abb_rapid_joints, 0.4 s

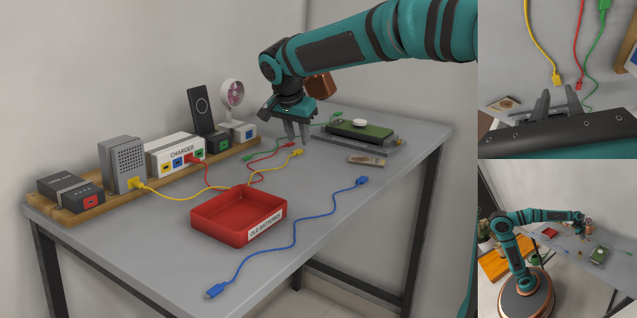R joints 31 1 107 -24 64 74, 563 -392 46, -4 -40 -92, 100 -10 0, 30. Camera 131 576 431, 49 -78 -39, -85 -53 0
MoveAbsJ [30.7,0.9,106.5,-23.9,63.8,74.1], vmax, fine, tool0;
g_MoveTo 29.8;

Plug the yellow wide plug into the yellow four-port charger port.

MoveAbsJ [30.4,1.5,107.8,-24.7,62.5,75.2], vmax, fine, tool0;
